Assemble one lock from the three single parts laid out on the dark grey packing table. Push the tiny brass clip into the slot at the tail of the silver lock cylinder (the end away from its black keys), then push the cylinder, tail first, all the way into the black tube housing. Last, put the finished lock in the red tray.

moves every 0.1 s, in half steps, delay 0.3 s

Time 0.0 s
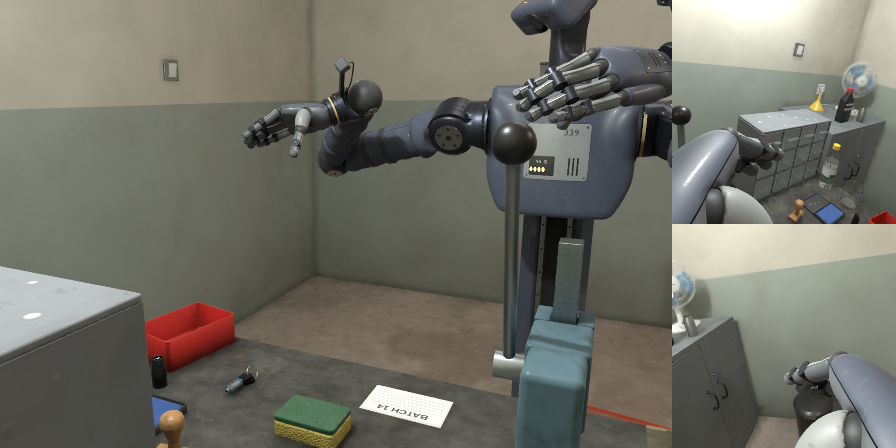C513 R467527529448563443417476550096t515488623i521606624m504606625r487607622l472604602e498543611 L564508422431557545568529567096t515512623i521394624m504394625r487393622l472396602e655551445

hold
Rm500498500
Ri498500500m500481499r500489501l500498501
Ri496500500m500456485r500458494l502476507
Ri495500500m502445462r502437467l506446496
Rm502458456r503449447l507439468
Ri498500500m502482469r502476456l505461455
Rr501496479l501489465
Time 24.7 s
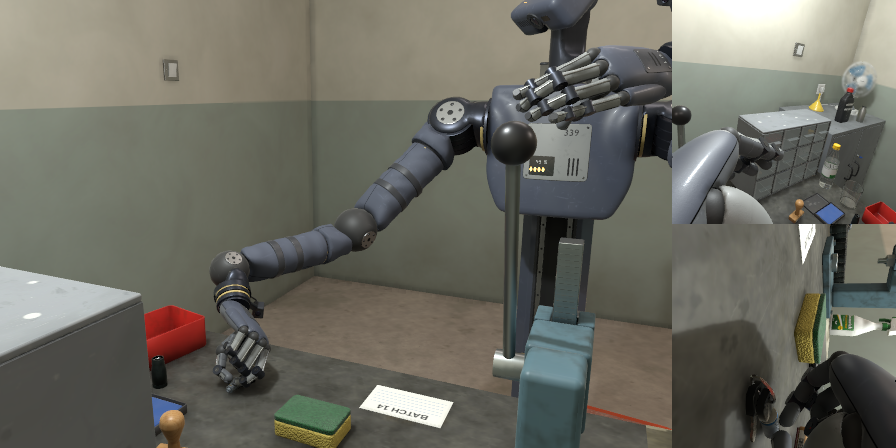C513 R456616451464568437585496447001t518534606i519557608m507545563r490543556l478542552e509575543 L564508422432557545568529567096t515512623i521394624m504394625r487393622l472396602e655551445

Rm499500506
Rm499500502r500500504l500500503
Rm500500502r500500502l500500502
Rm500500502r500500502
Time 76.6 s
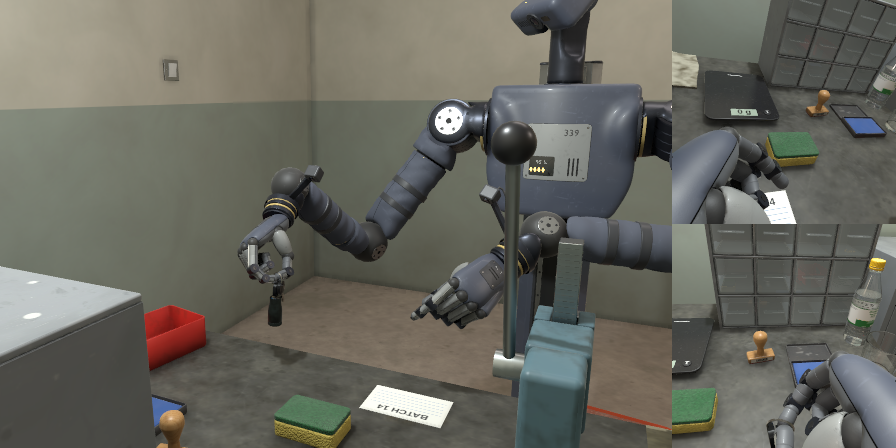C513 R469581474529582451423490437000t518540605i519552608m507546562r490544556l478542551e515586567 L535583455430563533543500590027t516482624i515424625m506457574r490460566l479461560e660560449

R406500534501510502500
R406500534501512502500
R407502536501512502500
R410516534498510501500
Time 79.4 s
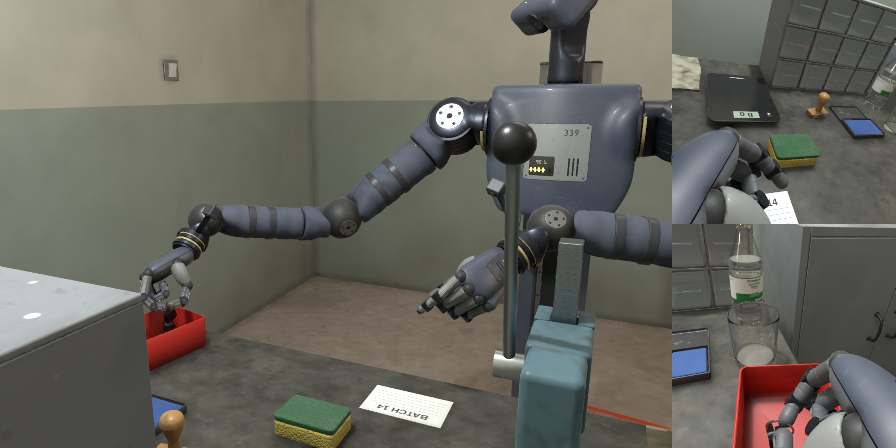C513 R420602492521582447414490451000t518536605i519556608m507546562r490543555l478542551e502573563 L536582456430563534543500590027t516482624i515424625m506457574r490460566l479461560e660560449

Rt498488499m500500505r500500506
Rm500500504l500499502
Rt498495498r500499504l500500502
Rt498497498r500500502
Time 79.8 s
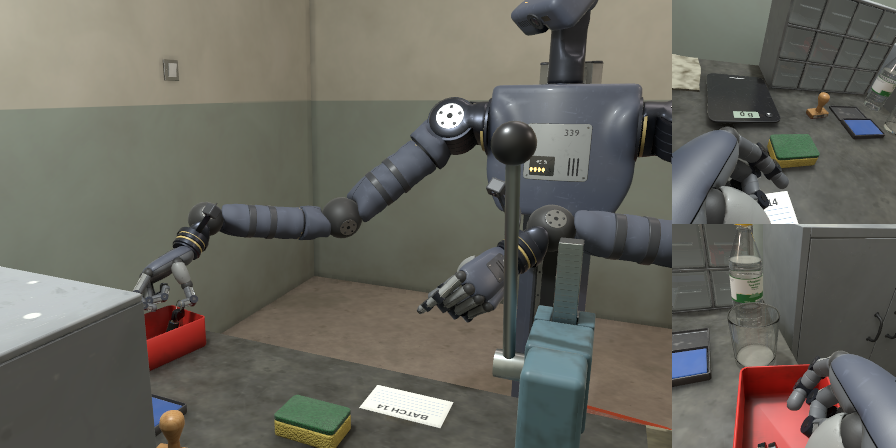C513 R420601492521582447414490451026t517516607i517572607m507543572r490541562l479540557e502572563 L536582456430563534543500590027t516482624i515424625m506457574r490460566l479461560e660560449

Rt498499497
hold
Rt499500497
Rt499500497
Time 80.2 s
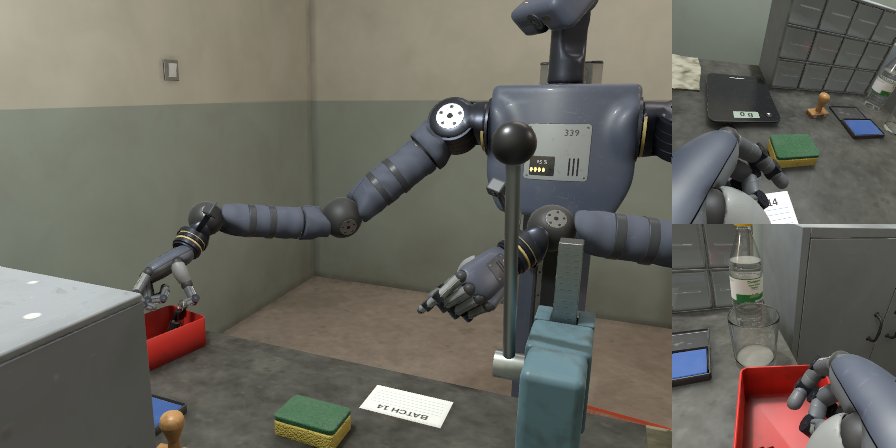C513 R420601492521582447414490451029t517514607i517573607m507543574r490540566l478539559e502572563 L536582456430563534543500590027t516482624i515424625m506457574r490460566l479461560e660560449

R500492500t499500497
R499472503
R496440510t501501499
R491412521t501502500
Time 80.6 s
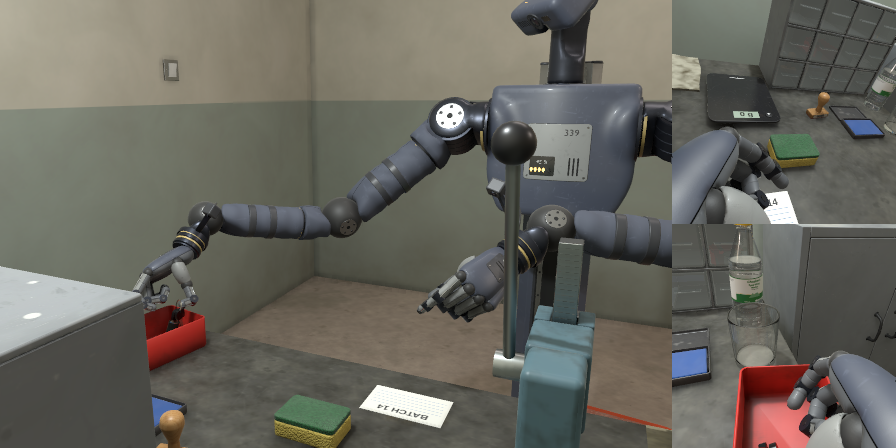C513 R420601492521582447414490451025t516518606i517573607m507543574r490540566l478540559e502572563 L536582456430563534543500590027t516482624i515424625m506457574r490460566l479461560e660560449

R490404528
R490412528
R489432522
R493454516
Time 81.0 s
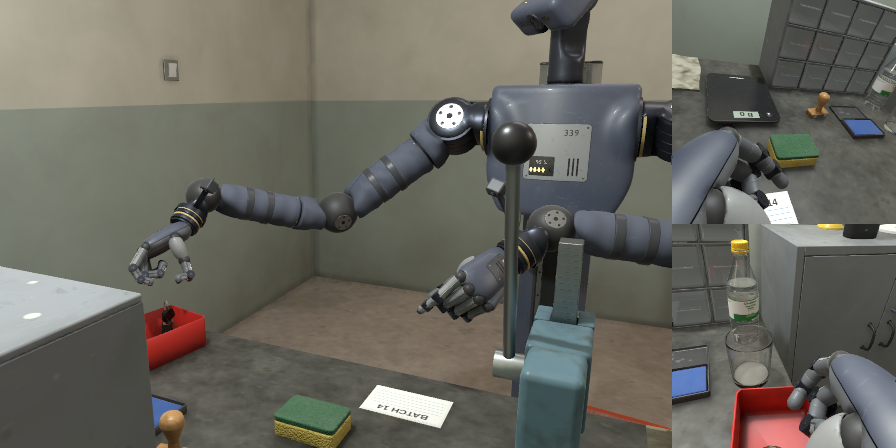C513 R419584496521582447414490451023t517520606i517573607m507543574r490540566l478540559e498568567 L536582456430563534543500590027t516482624i515424625m506457574r490460566l479461560e660560449

R497474508
hold
hold
hold
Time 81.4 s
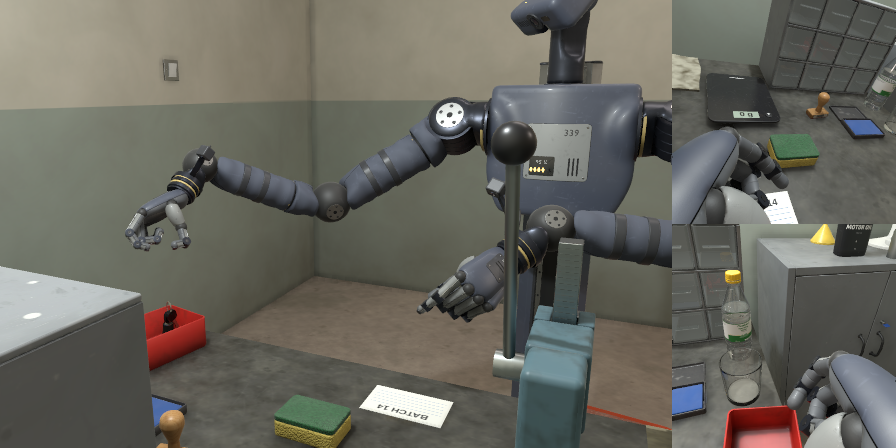C513 R417573499521582447414490451022t517521606i517573607m507543574r490540566l478540559e495564568 L536582456430563534543500590027t516482624i515424625m506457574r490460566l479461560e660560449

hold
hold
hold
hold
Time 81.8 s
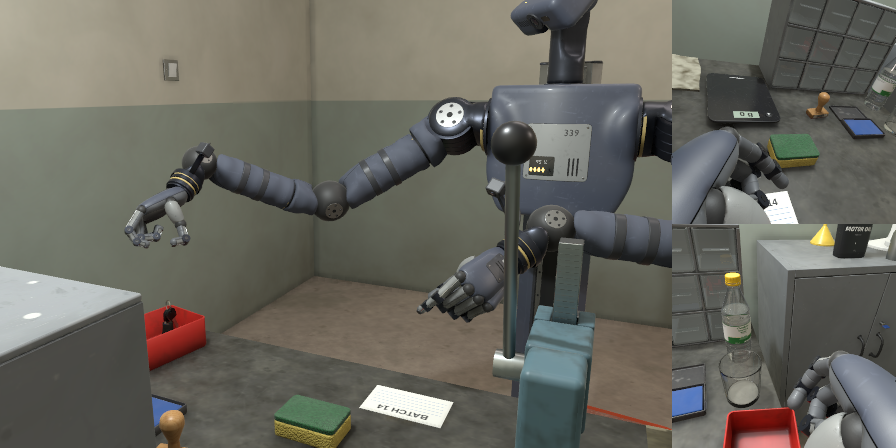C513 R417573499521582447414490451022t517521606i517573607m507543574r490540566l478540559e495563568 L536582456430563534543500590027t516482624i515424625m506457574r490460566l479461560e660560449

hold
hold
hold
hold
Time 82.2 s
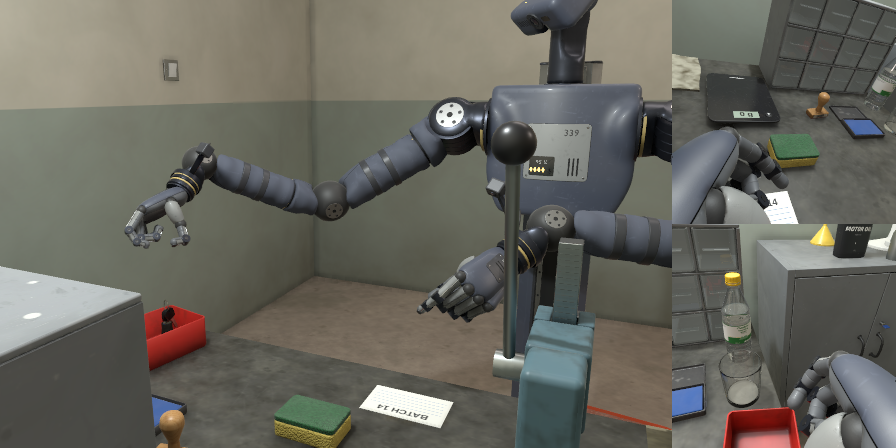C513 R417573499521582447414490451022t517521606i517573607m507543574r490540566l478540559e495563568 L536582456430563534543500590027t516482624i515424625m506457574r490460566l479461560e660560449

hold
hold
hold
hold
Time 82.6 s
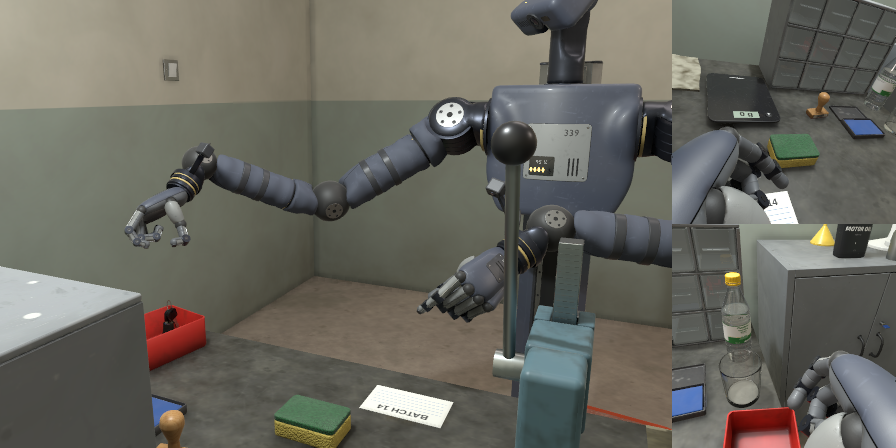C513 R417573499521582447414490451022t517521606i517573607m507543574r490540566l478540559e495564568 L536582456430563534543500590027t516482624i515424625m506457574r490460566l479461560e660560449

hold
hold
hold
hold
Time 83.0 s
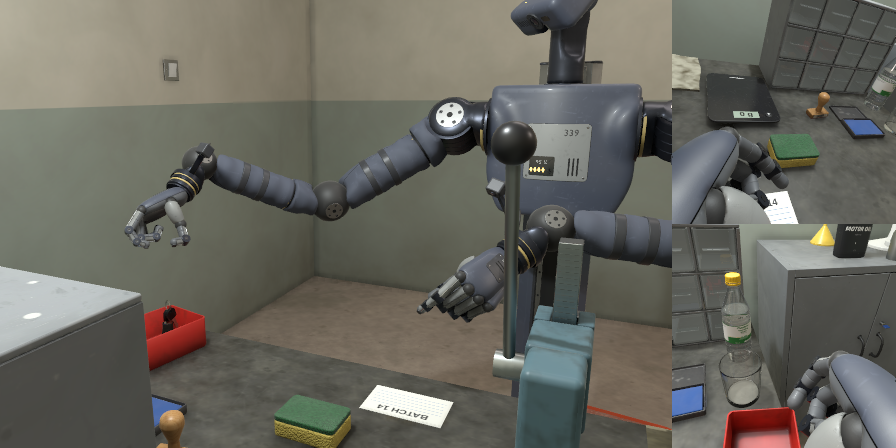C513 R417573499521582447414490451022t517521606i517573607m507543574r490540566l478540559e495564568 L536582456430563534543500590027t516482624i515424625m506457574r490460566l479461560e660560449

hold
hold
hold
hold
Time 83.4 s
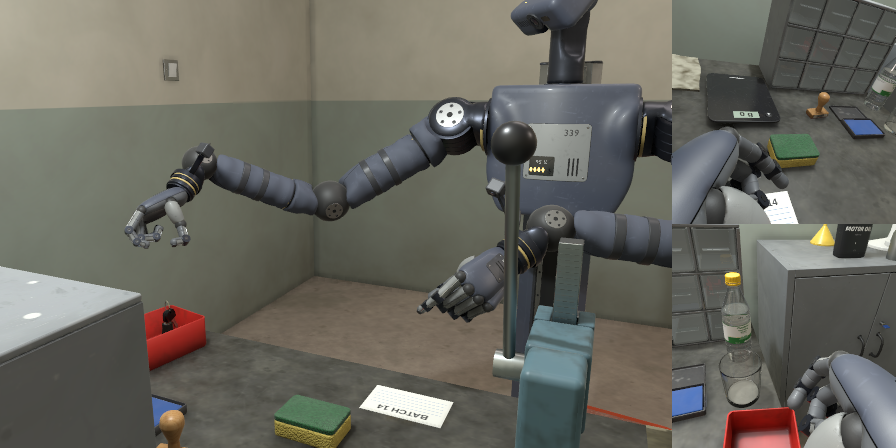C513 R417573499521582447414490451022t517521606i517573607m507543574r490540566l478540559e495564568 L536582456430563534543500590027t516482624i515424625m506457574r490460566l479461560e660560449

hold
hold
hold
hold
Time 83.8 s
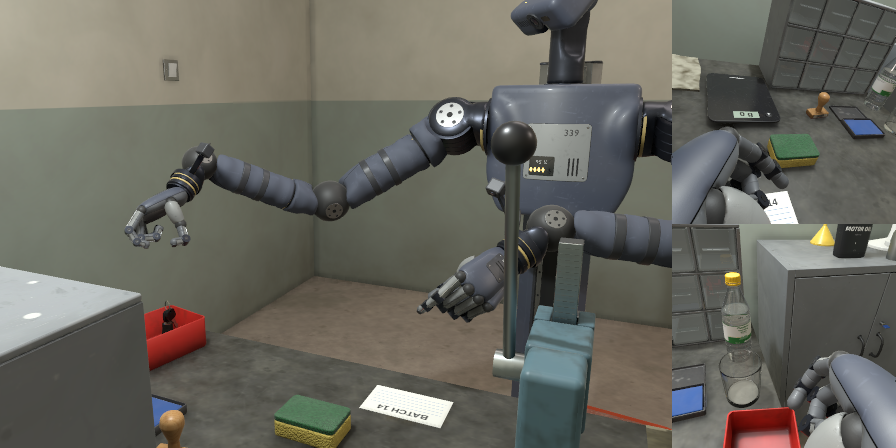C513 R417573499521582447414490451022t517521606i517573607m507543574r490540566l478540559e495564568 L536582456430563534543500590027t516482624i515424625m506457574r490460566l479461560e660560449

hold
hold
hold
hold
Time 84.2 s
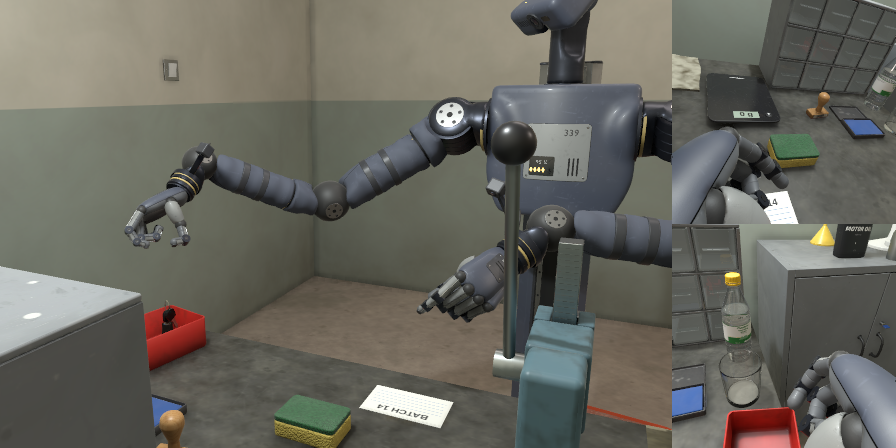C513 R417573499521582447414490451022t517521606i517573607m507543574r490540566l478540559e495564568 L536582456430563534543500590027t516482624i515424625m506457574r490460566l479461560e660560449

hold
hold
hold
hold
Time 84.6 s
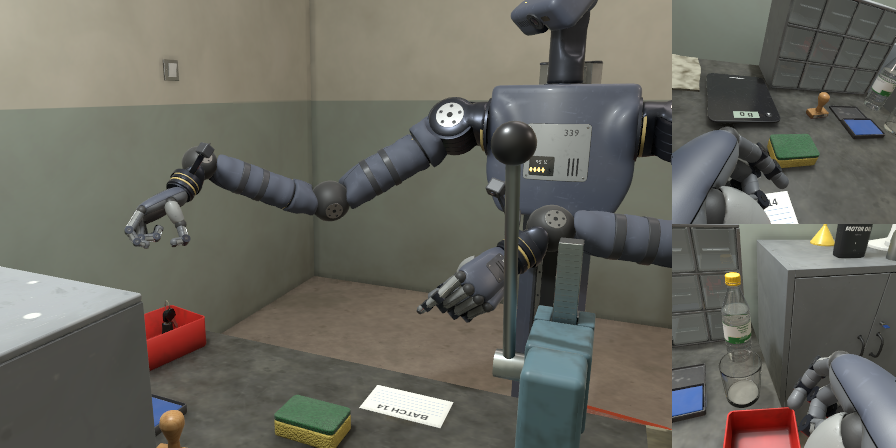C513 R417573499521582447414490451022t517521606i517573607m507543574r490540566l478540559e495564568 L536582456430563534543500590027t516482624i515424625m506457574r490460566l479461560e660560449

hold
hold
hold
hold
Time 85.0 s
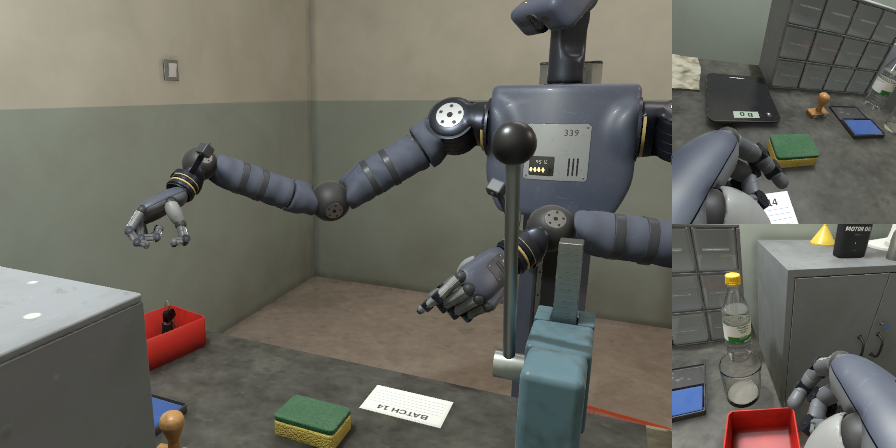C513 R417573499521582447414490451022t517521606i517573607m507543574r490540566l478540559e495564568 L536582456430563534543500590027t516482624i515424625m506457574r490460566l479461560e660560449

done
